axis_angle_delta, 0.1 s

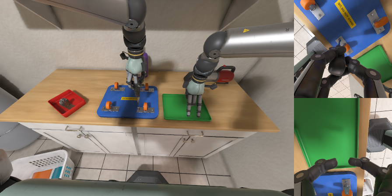R 506 -215 123, 0 1 -100, -100 1 0, 20, tips 0 -20 129, 23 102 129, 0 18 131, -23 99 132. L 518 61 229, 4 2 -100, 74 -67 2, 24, tips 0 10 144, 23 -3 147, 0 -31 146, -23 11 140. Base. Camera 135 2 542, 68 3 -74, 4 -100 0

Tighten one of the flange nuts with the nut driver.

right position: 0.0 0.0 0.0; rotation: -0.63 -0.18 -0.75 0.1; gripper: 2.0; thumb: 0.0 0.0 0.0; index: 0.0 0.0 0.0; middle: 0.0 0.0 0.0; ring: 0.0 0.4 -0.4
left position: -0.3 -0.1 0.0; rotation: 0.00 0.01 -1.00 12.5; gripper: 0.9; thumb: 0.0 -1.4 -0.6; index: 0.0 0.0 0.0; middle: 0.0 2.4 -0.8; ring: 0.0 0.0 0.1
base: 0.0 0.0 0.0
